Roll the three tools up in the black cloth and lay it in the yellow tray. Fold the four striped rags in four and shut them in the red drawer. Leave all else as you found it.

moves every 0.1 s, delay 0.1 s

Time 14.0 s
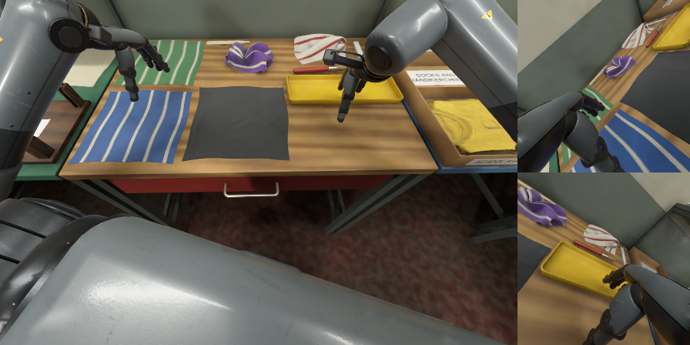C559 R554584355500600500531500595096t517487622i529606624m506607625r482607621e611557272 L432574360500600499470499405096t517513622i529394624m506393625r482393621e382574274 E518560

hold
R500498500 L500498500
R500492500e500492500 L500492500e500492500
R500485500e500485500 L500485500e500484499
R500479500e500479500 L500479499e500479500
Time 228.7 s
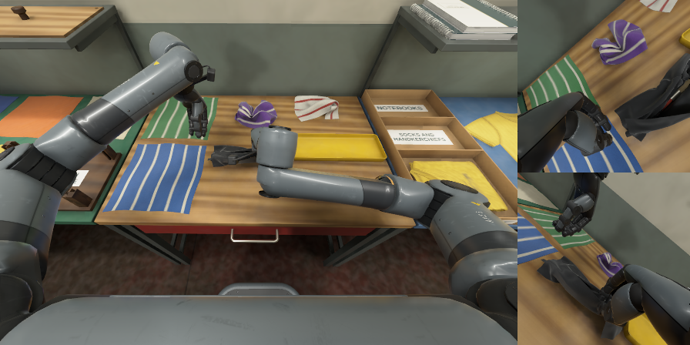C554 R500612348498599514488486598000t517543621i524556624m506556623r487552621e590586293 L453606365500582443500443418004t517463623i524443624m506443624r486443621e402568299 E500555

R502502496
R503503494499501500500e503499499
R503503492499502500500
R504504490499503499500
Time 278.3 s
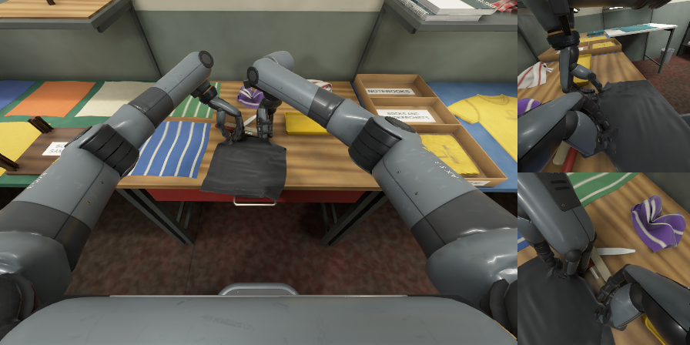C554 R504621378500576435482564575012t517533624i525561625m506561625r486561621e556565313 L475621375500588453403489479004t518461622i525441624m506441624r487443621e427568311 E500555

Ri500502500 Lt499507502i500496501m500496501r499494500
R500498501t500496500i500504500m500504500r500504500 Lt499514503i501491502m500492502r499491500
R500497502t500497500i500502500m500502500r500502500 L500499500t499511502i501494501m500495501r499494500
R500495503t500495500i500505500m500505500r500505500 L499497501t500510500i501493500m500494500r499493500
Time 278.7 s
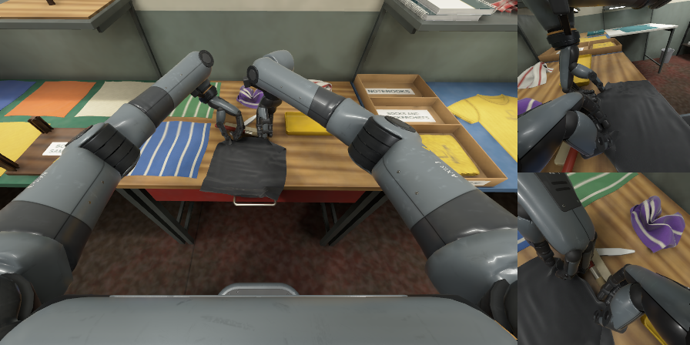C554 R504620379500576435482564575020t517528624i525565625m506565625r486566621e556565314 L475620376500588453403489479016t517468623i525436625m506435625r486436621e428567311 E500555

R500494505502500500500t500498500i500502500m500502500r500502500 L498493503t500503500i500499500m500499500r500498500
R499489510504498500500t500495500i500505500m500505500r500505500 L496486505501499500500t500506500i500495500m500495500r500495500
R499485514506497500500t500498500i500502500m500502500r500502500 L492479507503499500500t500503500i500497500m500497500r500497500
R498482517508497501500t500496500i500504500m500504500r500504500 L488475506504498500500t500505500i500495500m500495500r500496500
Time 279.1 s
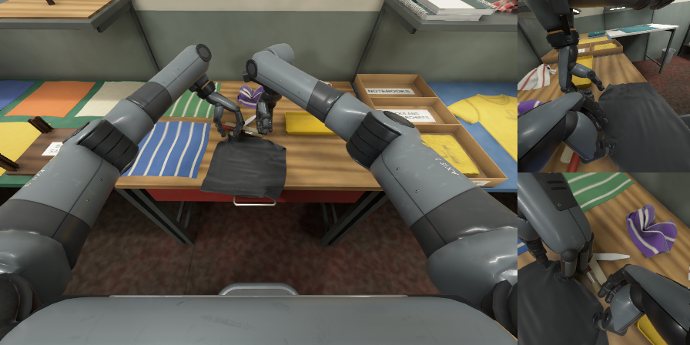C554 R504617382501579438481561577029t517524624i526570625m506570625r485570621e554563314 L473616377501589454403489478028t517475623i526431625m506431625r485431621e428566312 E500555

R497483518510495501500t500498500i500502500m500502500r500502500 L485475503504497500500t500502500i500498500m500498500e479491497
R496483518512494501500t500497500i500502500m500502500r500502500 L482476501504496500500t500503500i500497500m500498500r500497500
R494485516514493502500i500502500m500502500r500502500 L479478499505496500500m500498500
R493486514514492502500t500498500 L477481498506495500500t500502500
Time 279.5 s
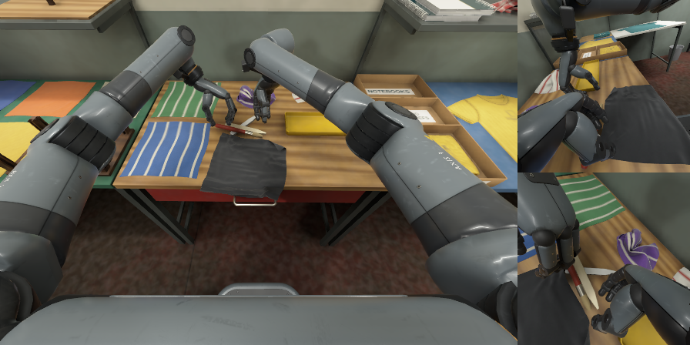C554 R503610391504588452474547584035t517521624i526573625m506573625r485573621e553559315 L466606379503592460404491472035t517479623i526427625m506427625r485427621e419562310 E500555

R493488512514492502500 L477482498507494500500t500502500i500499500r500499500
R492490511514492503500 L476485498506494499500
R492492509514492503500e515502499 L476487498506494499500
R492493508513492503500 L476489498507493500500
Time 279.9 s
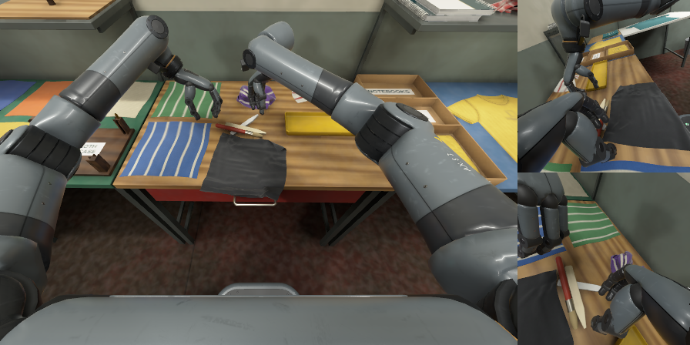C554 R499605397505596472461527588038t516520624i526574625m506574625r485574621e557559315 L456599379506595470407494463038t517481623i526426625m506426625r485426621e407562304 E500555

R492494507513492504500 L476490498507493500500
R492496505513492505500 L476492498506494500500
R493497504511493504500 L479494498505494500500e482496485
R494498503508495503500 L484496498504495500500e485495487
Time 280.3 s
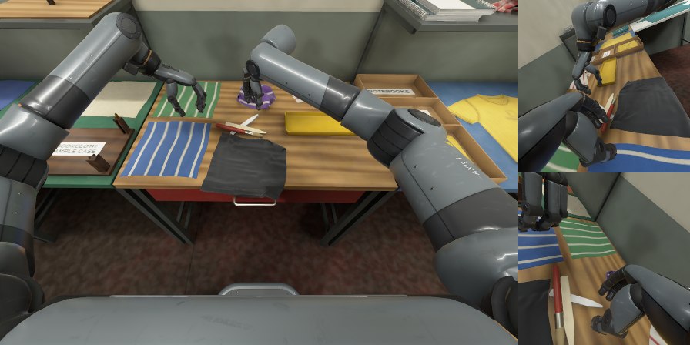C554 R496603401502600492450508586038t516520624i526574625m506574625r485574621e563561314 L446594378508598481411498454038t517481623i526426625m506426625r485426621e396562296 E500555

R497499502506496502500 L489498499503497500500
R499500501 L495499500
L499500500
R500500500
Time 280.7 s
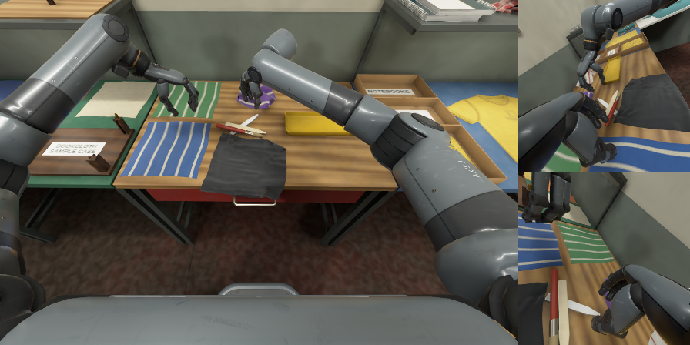C554 R494603402500600500445501584038t516520624i526574625m506574625r485574621e566563313 L442594378509598485413500450038t517481623i526426625m506426625r485426621e392561292 E500555

hold
R500500499i500499500m500499500r500499500
R501500496500502500500 L500500500500499500500
R504500493500504500500t500503500i500497500m500497500r500497500 L500500501501497501500
R507500489499506500500t501505500m500499500 L500501502501496501500
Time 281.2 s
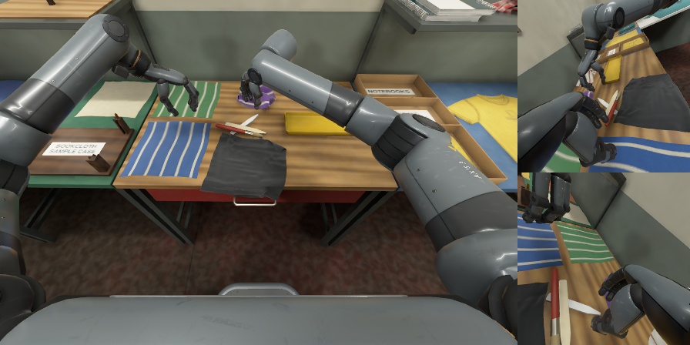C554 R495603400500600499447501585037t516520624i526573625m506573625r485573621e566563313 L442594378509598485414500449038t517481623i526426625m506426625r485426621e392561292 E500555

R508501486499508499500t501509498i500496499m500498499r500495500 L501501502501495500500
R508502483498509499500t500501500i500499500m500499500 L501502503501495500500
R509503482498509499500t500502500i500497500m500498500r500495500 L501502503501494501500t500499500m500501500r500501500
R509504481498510499500t499499501i500499501r500498500 L502502503501493501500i500501500
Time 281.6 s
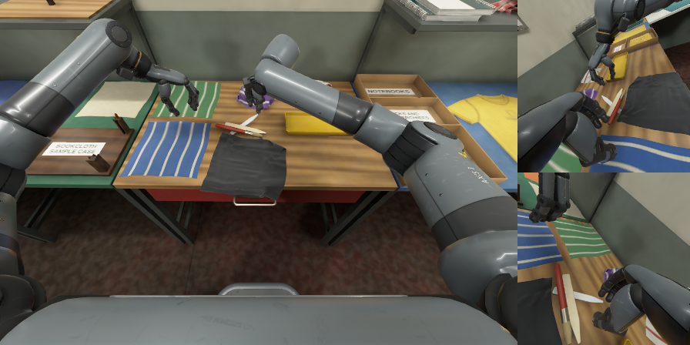C554 R498603394501600498458502591028t517526623i526570625m506571624r486568621e572566311 L442595380509599487418500443038t517481623i526426625m506426625r485426621e391561291 E500555

R509505480498510499500t500503500i500495500m500495500r500495500 L503503504502492501500i500501500
R509506479498510500500t500504500i499494500 L504504504502492501500t500496500i500502500m500501500
R509508477497510500500t500505500i499494500m500495500r500495500e514505493 L504505505502491501500t500500501i500499500r500501500
R509510475497511499500t500504500i499495500m500495500r500496500 L506505506502489502500t500496500i500502500m500502500
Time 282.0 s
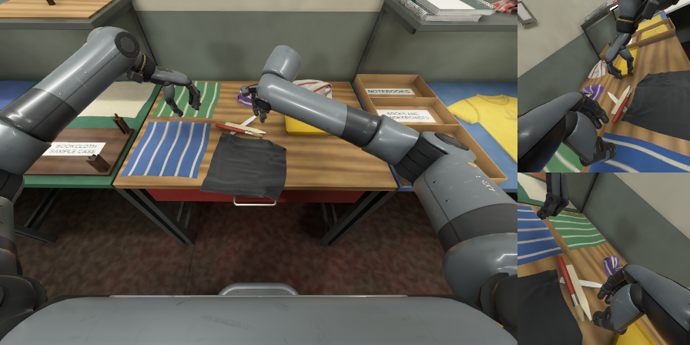C554 R502606385501600495473505596020t517528624i525564625m506566624r486563621e578569308 L443596382509599490425500433035t517478623i526427625m506427625r485427621e390562289 E500555

R508512473497511499500t500504500i500495500m500495500r500496500 L507507507502488502500t500501500i500500501m500501500r500502500
R507514471497510499500t500504500m500495500 L507508507502487503500t500499500i500502500
R504516471496510499500t500504500i500497500m500495500r500498500 L508508507503486503500i500501500
R502517474496508500500t500503499i500496499m500499500 L509507507503486503500i500502500m500501500r500501500
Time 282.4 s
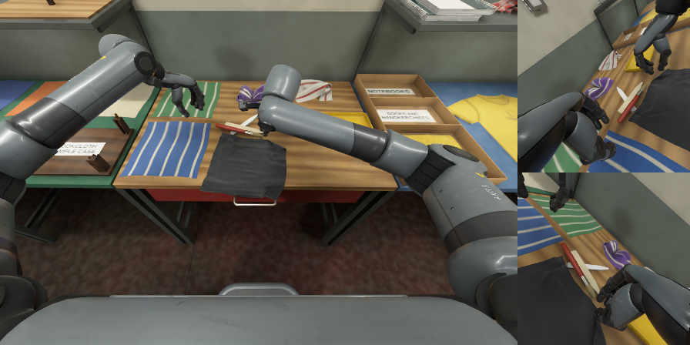C554 R505611372501600491489509599009t517533624i525559625m506560625r486559621e584573304 L446599385506600494439499420033t517478624i526428625m506428625r485428621e390563289 E500555

R501518477497506500500t500507498i500495498m500498499r500499500 L509508506502488503500t500499500i500501500r500501500
R501519480498505499500t500501500i500499500m500499500 L509508506502489503500t500495499i500504499m500502499r500501500
R501519483498504499500t500503499i500499499 L509508506502489503500t500499500i500502500m500501500r500501500
R501517490t501507498i500496499m500498499 L510509506502490503500t500496499i500503499m500501500r500501500
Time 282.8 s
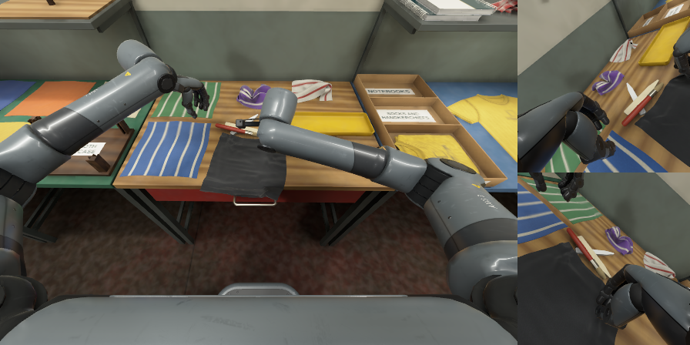C554 R506619363500599487498513599002t517538623i524555624m506558624r486558621e586578300 L450603388502600498455500411028t517475623i526431624m506430624r485430621e391565290 E500555

R503514496499501500500t500497501i500502501m500501500 L509509506501491502500t500501500i500499500r500501500
R506509503t500499500i500501500m500499500e503499499 L508508504500493501500i500499500m500501500
R508504509t500504499i500498499m500498500 L505506503500495500500
R508501511t500498501i500502501m500500501 L505505502501496500500
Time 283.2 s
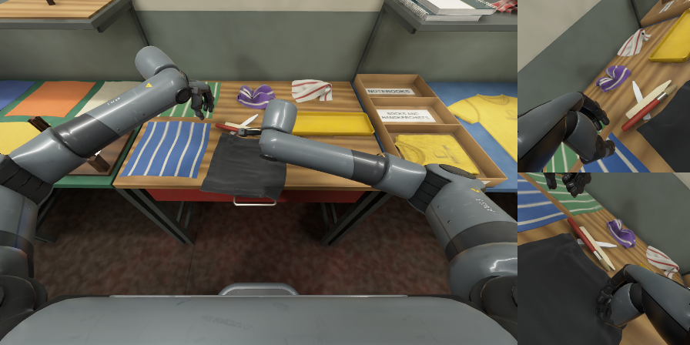C554 R508624362500599486500514599001t517539622i524555624m506557624r486558621e587580298 L453606390500600499467499406028t517475623i526431624m506431624r485431621e395567293 E500555

R508500510i500503501 L505505501501497500500
R509500510m500501500 L506504501500498500500
R510500511 L506504502500498500500
R510500511 L506504502500497500500
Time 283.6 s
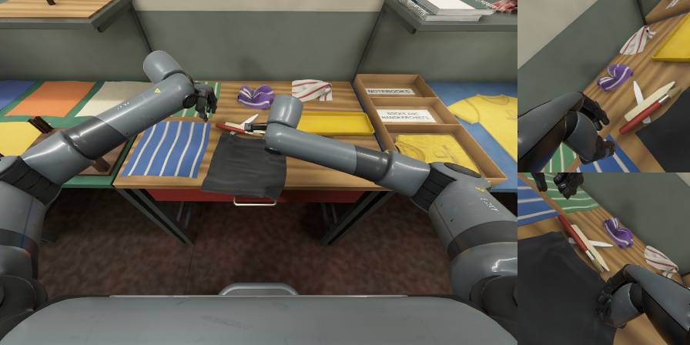C554 R511625367500599486500514599004t517537623i524557624m506557625r486558621e588579298 L456608391500600500471500404028t517475623i526431624m506431624r485431621e397569294 E500555

R510500511 L505504501r500501500
R511500511 L506504501500498500500t500496500i500502500m500501500
R510499511 L506504502500498500500t500501500i500499500m500499500
R510499512 L506504502500498500500t500496500i500502500m500501500
